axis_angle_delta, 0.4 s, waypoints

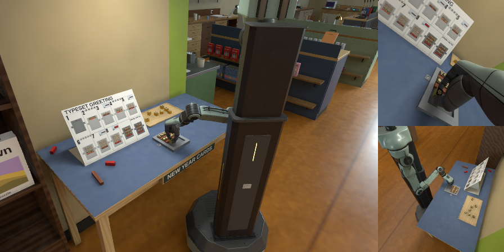R 63 394 59, 5 3 -100, 78 63 5, 9, tips 20 36 148, 21 75 150, 8 54 76, -13 52 68. Base. Camera -1082 460 835, 85 -12 -51, -11 -99 4

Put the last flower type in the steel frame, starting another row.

position: 0.0 0.0 -0.5; rotation: -0.03 0.98 0.18 0.6; gripper: 0.0; thumb: 0.2 1.4 -0.4; index: 0.2 -1.2 -0.3; middle: 0.0 0.0 0.0; ring: 0.0 -0.1 0.0
base: 0.0 0.0 -0.1
